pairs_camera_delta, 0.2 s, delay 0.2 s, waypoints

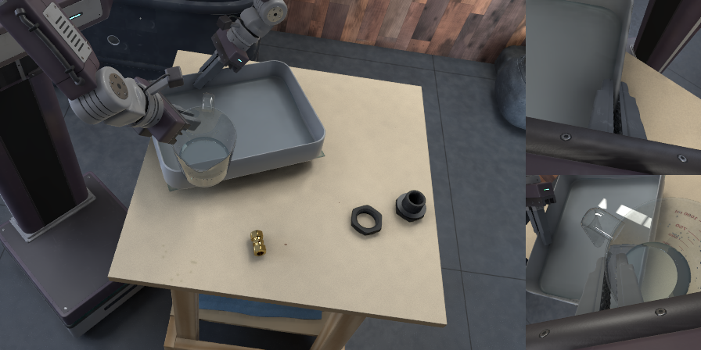R -138 -103 959, 35 3 94, 66 70 -27, 9. L -164 -237 1285, -70 60 39, -33 -75 57, 4. Camera 978, 10 -57 -81

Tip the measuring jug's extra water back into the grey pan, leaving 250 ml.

R: position x=-9 y=-55 z=+26 rotation rx=+10.5 ry=-0.9 rz=-1.5 grip=-9 | L: position x=+0 y=+0 z=-2 rotation rx=-1.6 ry=+0.2 rz=-0.3 grip=-4
